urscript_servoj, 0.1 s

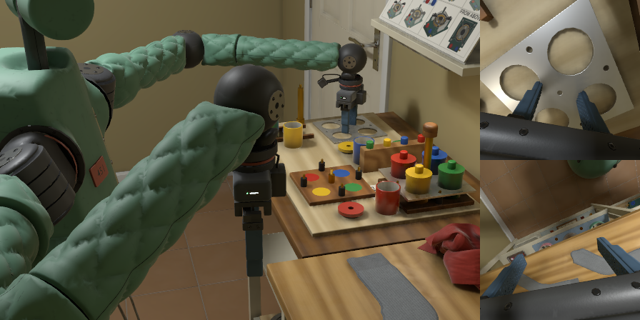R joints 115 86 -85 136 -67 109 -126, 447 -423 1125, 0 0 -100, 0 100 0, 110. L joints 79 72 -80 90 87 -88 -12, 764 623 865, 0 -1 -100, 50 87 -1, 53. Torso joints 574. Base. Camera 436 -1180 1603, 0 91 -42, 100 -1 -4
servoj([2.0020, 1.5019, -1.4779, 2.3680, -1.1642, 1.9037, -2.2050]) # right
rq_move(0) # right
servoj([1.3723, 1.2534, -1.3996, 1.5758, 1.5152, -1.5428, -0.2016]) # left
rq_move(132) # left
set_torso([0.574])
set_base([0.000, 0.000, 0.0000])

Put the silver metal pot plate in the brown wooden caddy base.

servoj([1.3792, 1.2555, -1.3944, 1.5829, 1.5182, -1.5554, -0.2011]) # left
rq_move(151) # left
set_base([0.000, 0.000, -0.0003])
